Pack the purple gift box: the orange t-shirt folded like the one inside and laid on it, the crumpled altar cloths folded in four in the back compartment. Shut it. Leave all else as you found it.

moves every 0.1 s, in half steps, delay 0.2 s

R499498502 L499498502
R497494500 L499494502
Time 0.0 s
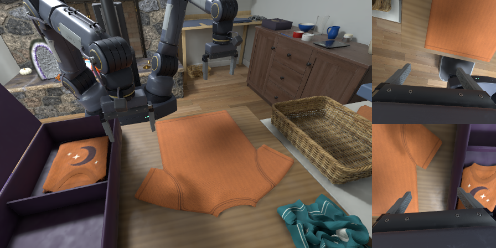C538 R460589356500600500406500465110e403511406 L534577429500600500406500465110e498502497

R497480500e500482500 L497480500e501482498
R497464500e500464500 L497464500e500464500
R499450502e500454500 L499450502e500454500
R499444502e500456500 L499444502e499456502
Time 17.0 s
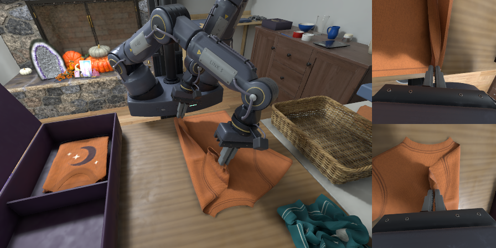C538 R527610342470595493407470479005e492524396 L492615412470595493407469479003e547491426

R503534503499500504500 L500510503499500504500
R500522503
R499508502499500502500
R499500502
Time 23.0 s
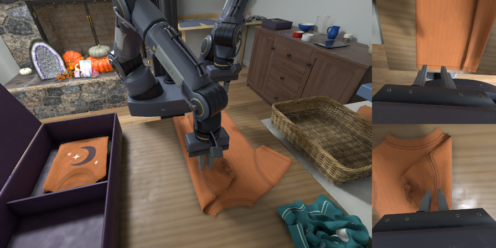C538 R514613341501600500403501478015e470511390 L534593412497600499403497478032e566484465

R519514508 L534490489
R521506506 L532494490
R523500506500500500500 L533496488500500497500
R528500507 L534498489
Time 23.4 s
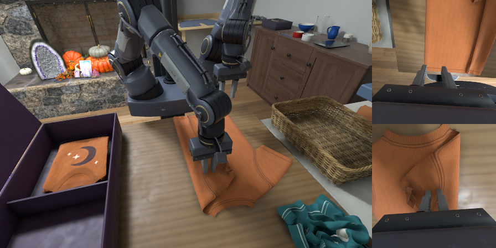C538 R518617342501600500403501478015e474513389 L542591409499600500402499478035e566484466

R531500510 L533498488
R534500509 L533498488
R532500508 L533500488
R532500508 L533500488
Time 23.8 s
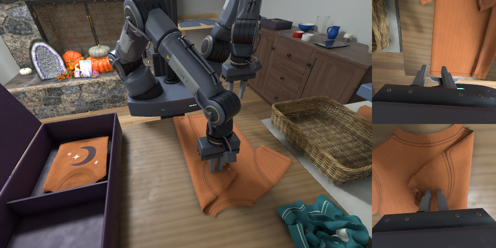C538 R524617344500600501403500478015e478516390 L549590406500600500402500478035e567484466

R533498506 L531498487
R532500508 L531498487
R533498506 L533498485
R533500506 L530498485
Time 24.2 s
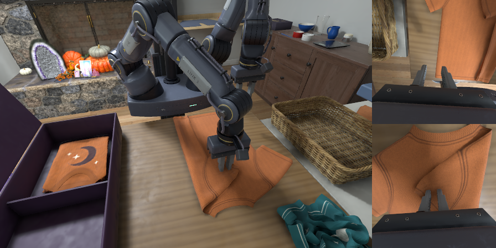C538 R531618345500600500403500478015e482519391 L556591403500600500402500478035e568484465

R533500506 L528498487
R531500507 L527500486
R531498507 L526500487
R529500508 L526498487
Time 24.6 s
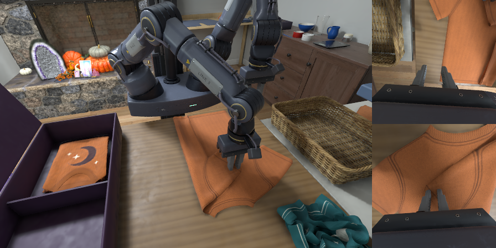C538 R538618346500600501403500478015e486523392 L563591400500600500402500478035e570485463

R525496510 L524498489
R521490512 L523498488
R517478517 L520498491
R515466520 L519498489
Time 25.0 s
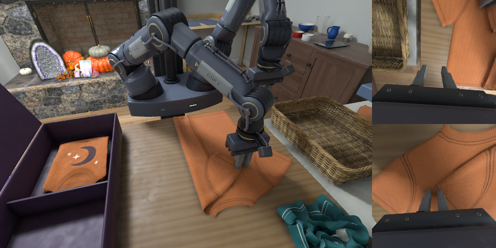C538 R545618348500600500403500478015e490525393 L569591397500600500402500478035e571486461

R511456524 L518498491
R507454523 L515498491
R502470517
R499486507
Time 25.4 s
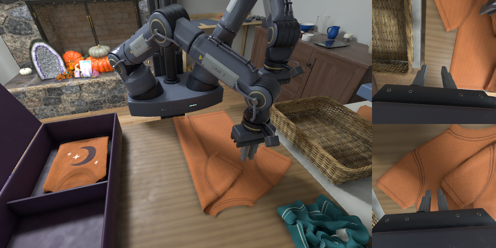C538 R548611352500600500403501478015e490521396 L573591395500600500402500478035e572487459

hold
hold
hold
hold
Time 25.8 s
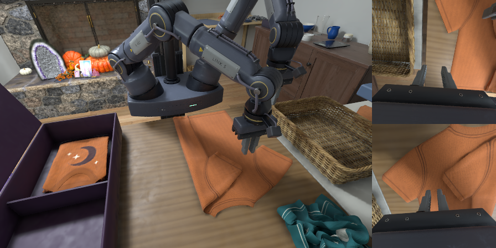C538 R548608353500600500403501478015e490520397 L574591395500600500402500478035e572487459

hold
L497496500
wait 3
R487488513500500500503 L498500490
R474480526500500500504 L500500477
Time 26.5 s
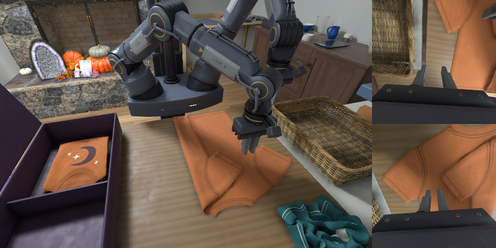C538 R548608353500600500403501478015e490520397 L573590394500600500402500478035e572487459

R464472535 L501500470
R463472540500500500507 L502500466
R465470546 L502502463
R464472551500500500503 L501504460500500500497e517520463
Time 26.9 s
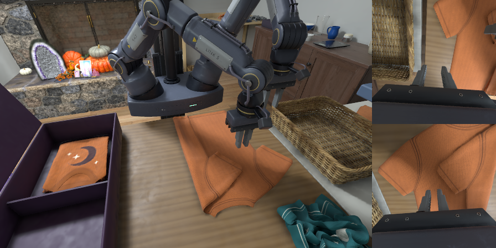C538 R542603359501600500403501478022e484510401 L574591388500600500402500478035e574489454

R465474556 L501506460
R466476558500500500503 L503508458
R467478563 L502508456
R468482565 L504510457
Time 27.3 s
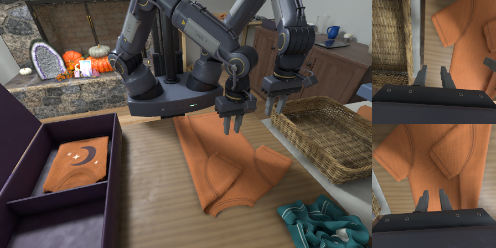C538 R535598371501600500403501478028e478500408 L575592379500600500403500478032e577493446

R470488566 L503512458
R473494568 L501514460
R481500572 L502514463
R490504579502500501503 L504516467
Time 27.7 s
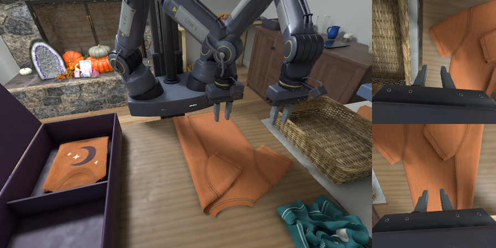C538 R530596384501600500403501478028e472492415 L576595370500600500402500478032e578497438

R501510588 L504518467
R510514590 L504520470
R515518587 L503524471
R520520578 L503526474
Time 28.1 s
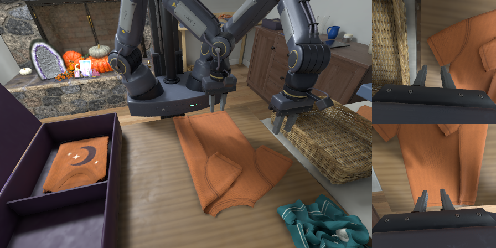C538 R530598402500600500403500478031e473489423 L577599363500600500403500478032e579502431

R521522566 L502532476
R522526556 L500534477
R520532542 L501536480
R518536535 L500534484
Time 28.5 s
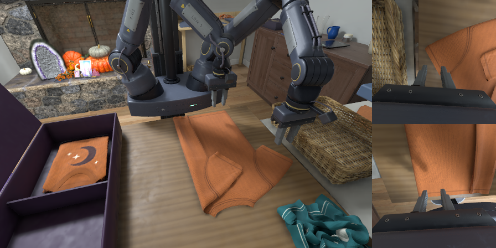C538 R534603416500600500403500478031e479491429 L578606358500600500402500478032e580507425

R517542529 L501536486
R518546525 L502532488
R516546518 L502528491
R514540514 L499524494
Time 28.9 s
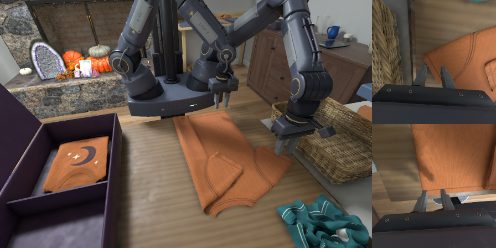C538 R539612422500600501403500478031e486495432 L578614354500600500402500478032e580512420

R507522508 L498514496
R502508504
hold
hold
